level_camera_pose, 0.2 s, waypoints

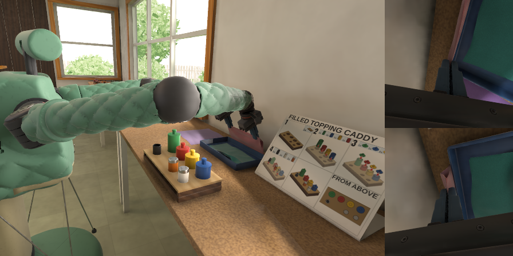R 323 329 1002, 44 87 23, -76 50 -41, 2. L 228 329 1179, 44 87 23, -77 50 -40, 2. Base. Camera 1235, 1 29 96, 100 -5 0
R581582501544587523424550459002 L557582545544587523423550460002 B500500500

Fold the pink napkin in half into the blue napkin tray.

R577584499544587523423550459000 L554584543544587523423550460000
